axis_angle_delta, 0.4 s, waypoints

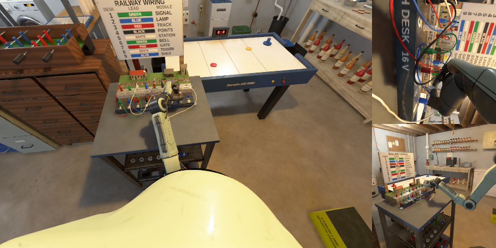R 730 174 84, 61 -62 -49, 76 64 14, 0, tips 22 42 129, 24 67 132, 8 54 75, -14 52 67. Base. Camera 101 15 668, 57 12 -81, 20 -98 0

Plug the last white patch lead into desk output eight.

position: -0.1 0.2 -1.1; gripper: 0.0; thumb: 0.1 1.0 -0.5; index: 0.2 -1.2 -0.7; middle: 0.0 0.0 0.0; ring: 0.0 0.1 -0.1
base: 0.0 0.0 0.0
